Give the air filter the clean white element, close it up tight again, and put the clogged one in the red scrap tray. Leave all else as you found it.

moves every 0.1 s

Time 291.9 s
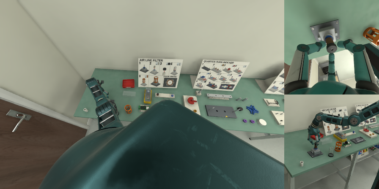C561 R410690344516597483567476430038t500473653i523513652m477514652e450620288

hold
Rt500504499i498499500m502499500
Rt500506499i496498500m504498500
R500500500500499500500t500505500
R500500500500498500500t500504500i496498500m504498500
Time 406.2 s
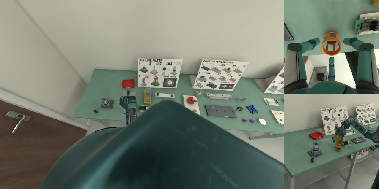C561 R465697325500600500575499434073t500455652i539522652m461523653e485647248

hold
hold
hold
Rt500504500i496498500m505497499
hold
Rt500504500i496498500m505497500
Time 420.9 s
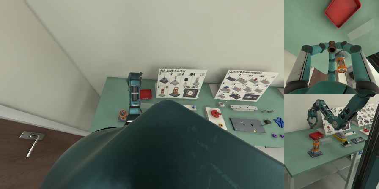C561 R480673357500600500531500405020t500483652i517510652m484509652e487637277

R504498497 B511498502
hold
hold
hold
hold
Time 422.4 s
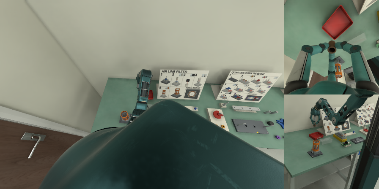C561 R497674364500600500531500405020t500483652i517510652m484509652e494633284

R516533505
R505539502
R500540500
R499535500
R500521500
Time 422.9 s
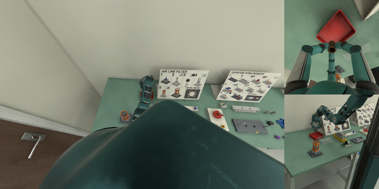C561 R503692366500600500531500405020t500483652i517510652m484509652e496632285

R500508500
hold
hold
hold
hold
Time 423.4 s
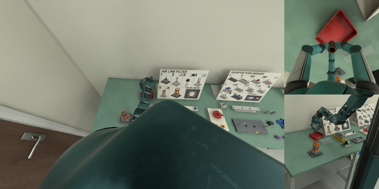C561 R503696366500600500531500405020t500483652i517510652m484509652e496632285

R499499500
R499499501
hold
hold
hold
R503512500
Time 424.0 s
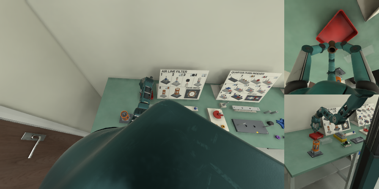C561 R502696367500600500531500405020t500483652i517510652m484509652e496632285

R505523501500499500500
R504527500
R502524500500500500500
R500519500
R500513500
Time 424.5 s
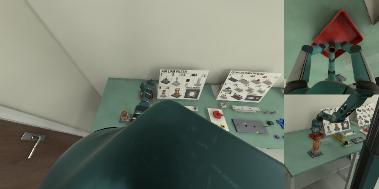C561 R504708367500600500531500405020t500483652i517510652m484509652e497629289

hold
R500502500
hold
hold
Rt500506498i492495497m508495496
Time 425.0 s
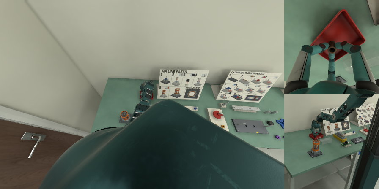C561 R504710367500600500532500405020t500483652i517510652m484509652e497629290

R500500500500499500500t500502499i497498499m503498499
Rt500499500i501500500m499500500
R500500500500499500500t500499500m499501500
R500500500500499500500t500498500i501501500m499501500
R500497500500499500500t500498500i502501500m498501500
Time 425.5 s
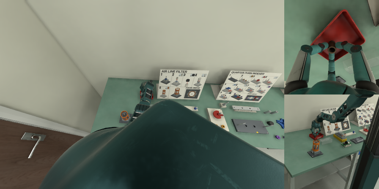C561 R504709367500600500533500406024t500480652i519511652m482510652e497629290

R500482500t500494500i505503500m495503500
R500466500t500489500i510506500m490506500
R500456500t500489500m490506500
R500454499
R500453499
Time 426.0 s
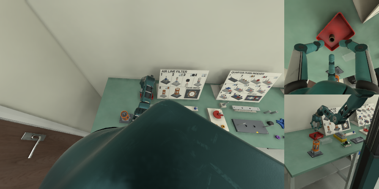C561 R504690367500600501533501406049t500468652i528516652m472516652e496632285

R500454498t500499500
R498459489499501500500
R497468478499502500500
R495481467499502500500
R495493463499502500500
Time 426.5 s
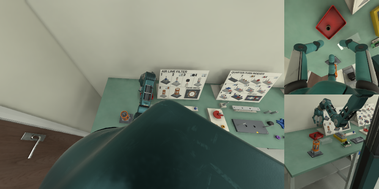C561 R503673358500600501531501405050t500467652i529517652m471517652e495636279

R496500474499502500500
hold
R500501500
hold
hold
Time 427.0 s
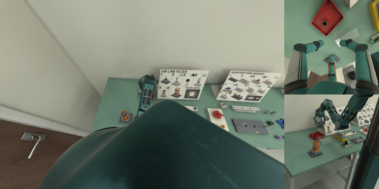C561 R502673352500600500530500405050t500467652i529517652m471517652e494639274

hold
R500500498
hold
hold
hold
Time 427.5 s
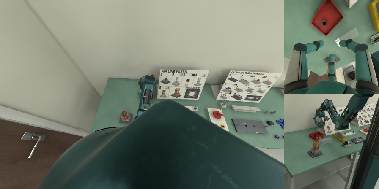C561 R502673352500600500530500405050t500467652i529517652m471517652e494639275

hold
hold
hold
hold
hold
hold
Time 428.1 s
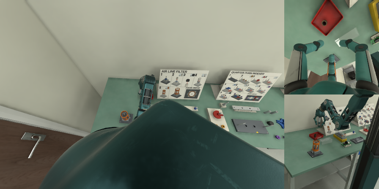C561 R502673352500600500530500405050t500467652i529517652m471517652e494639275

hold
hold
hold
hold
hold
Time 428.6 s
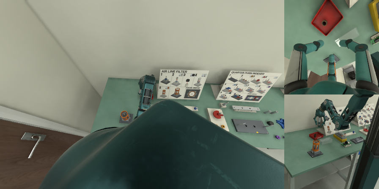C561 R502673352500600500530500405050t500467652i529517652m471517652e494639275

done
